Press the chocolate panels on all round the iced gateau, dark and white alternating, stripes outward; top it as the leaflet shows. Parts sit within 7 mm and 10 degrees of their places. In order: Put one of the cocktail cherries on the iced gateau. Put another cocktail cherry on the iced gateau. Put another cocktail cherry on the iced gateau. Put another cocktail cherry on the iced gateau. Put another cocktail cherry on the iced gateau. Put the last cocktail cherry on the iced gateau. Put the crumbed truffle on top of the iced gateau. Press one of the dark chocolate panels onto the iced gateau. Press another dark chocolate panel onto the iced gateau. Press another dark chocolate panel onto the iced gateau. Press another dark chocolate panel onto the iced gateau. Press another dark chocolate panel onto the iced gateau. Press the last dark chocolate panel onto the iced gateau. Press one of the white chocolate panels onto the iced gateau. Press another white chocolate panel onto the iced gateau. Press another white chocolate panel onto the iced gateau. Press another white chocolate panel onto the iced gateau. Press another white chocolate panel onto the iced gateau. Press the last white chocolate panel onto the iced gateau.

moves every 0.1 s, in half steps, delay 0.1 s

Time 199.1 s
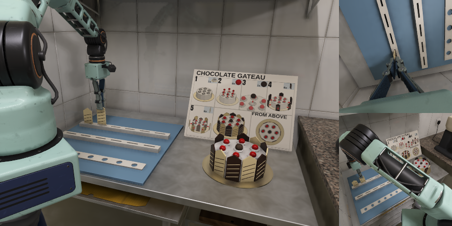C519 R428583505500600500471500404003e415476427

R580422470498438500500
R600448464498422500500
R611474460498412500500
R613486457498408500500
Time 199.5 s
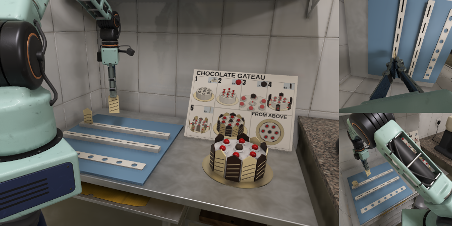C519 R447569498500600501520501402003e425463421

R616492455498408500500
R615494457498408498500
R615496457498408498500
R613496459498408500500
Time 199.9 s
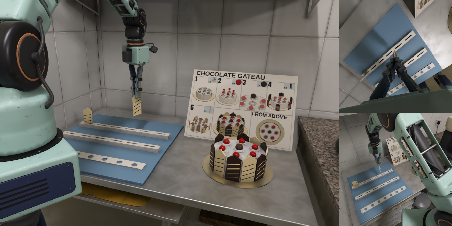C519 R472567488500600500579500438003e442456416

R613496459498408500500
R617496457498406500500
R616496455498408500500
R616496455498408500500e569506474
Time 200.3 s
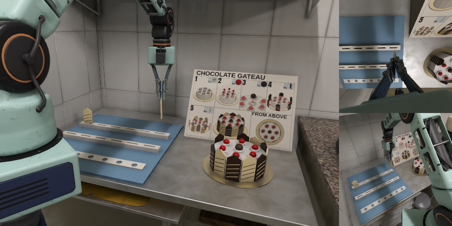C519 R497566479500600499600500502003e459455411

R616496455500406500500e569510472
R615496457500406500500e572516470
R615498457500408500500e572524470
R613496459498408500500
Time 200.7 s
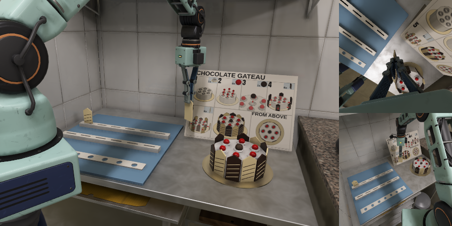C519 R522565469500600499575501567003e475458405

R613498459498408498500
R613502457500408500500
R601506460500418500500
R578512472500438500500
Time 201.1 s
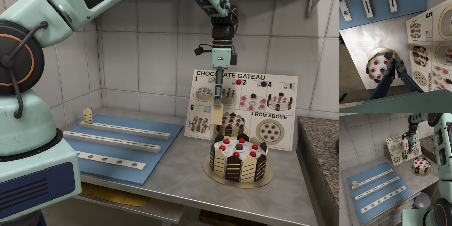C519 R547565459500600498516502599003e491466398

R546512483500460498500
R518508494500482498500
hold
hold
